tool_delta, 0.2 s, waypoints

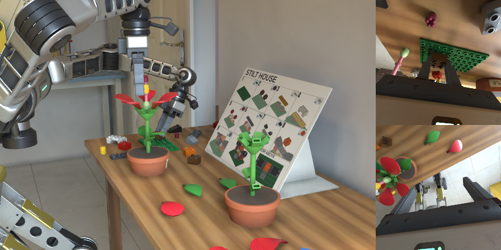R -120 195 1113, 0 100 0, 13 0 -99, 110. L -101 437 1571, -44 88 -17, 38 0 -93, 30. Base. Camera 475, 0 26 97, 100 2 0

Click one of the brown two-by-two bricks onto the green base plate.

R500500500 L503500505500500500470
